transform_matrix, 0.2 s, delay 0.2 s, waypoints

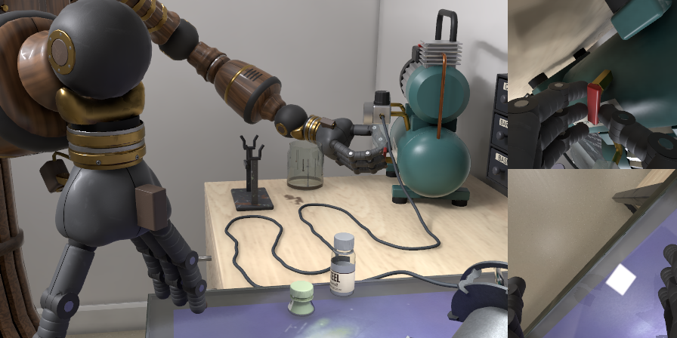R 699 -237 77, 0 0 -100, 0 100 0, 126, tips 0 -75 145, 23 74 147, 0 74 147, -23 74 147. L 542 579 28, 99 -7 -14, 15 75 65, 8, tips 0 14 144, 23 -12 146, 0 -12 146, -23 -9 145. Camera 1080 -543 356, -58 76 -28, 79 61 0
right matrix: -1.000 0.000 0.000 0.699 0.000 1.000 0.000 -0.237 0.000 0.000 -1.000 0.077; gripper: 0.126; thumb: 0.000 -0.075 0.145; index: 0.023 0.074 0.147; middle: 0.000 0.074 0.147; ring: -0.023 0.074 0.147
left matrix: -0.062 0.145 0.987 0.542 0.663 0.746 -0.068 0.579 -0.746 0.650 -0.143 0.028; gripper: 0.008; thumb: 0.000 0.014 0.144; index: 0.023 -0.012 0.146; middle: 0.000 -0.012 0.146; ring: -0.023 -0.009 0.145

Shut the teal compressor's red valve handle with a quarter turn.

left matrix: -0.020 0.264 0.964 0.546 0.851 0.511 -0.123 0.574 -0.525 0.818 -0.234 0.019; gripper: 0.000; thumb: 0.000 0.003 0.139; index: 0.023 -0.008 0.145; middle: 0.000 -0.007 0.144; ring: -0.023 -0.006 0.144
